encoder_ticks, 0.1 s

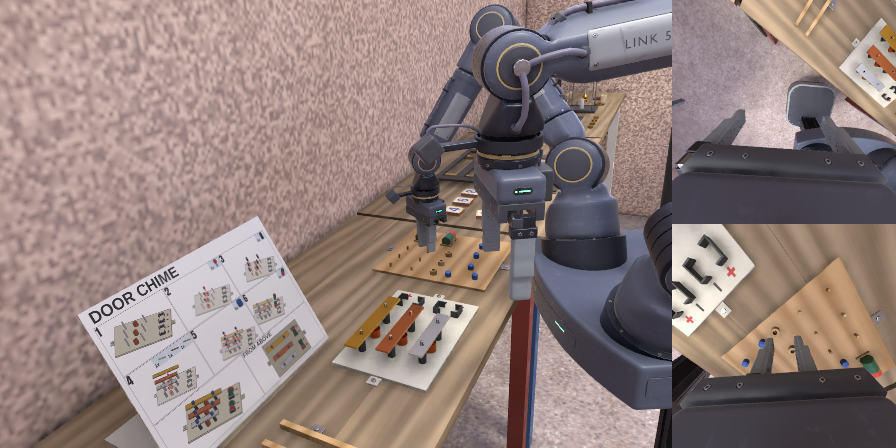R joints 29 25 2 119 -37 31 -22, 353 -365 78, 0 0 -100, 43 -90 0, 29. L joints -11 -4 -10 102 -21 83 3, 349 302 359, 0 0 -100, 0 -100 0, 110. Torso joints 583. Base. Camera 508 859 651, 5 -92 -38, -100 -2 -9
2382,2337,2066,3399,1630,2405,1795,29,1927,2000,1934,3207,1809,2991,2086,110,583,0,0,2048

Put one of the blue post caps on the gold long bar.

2381,2344,2067,3392,1630,2407,1795,29,1927,2009,1934,3202,1811,2989,2087,110,583,-37,20,2050
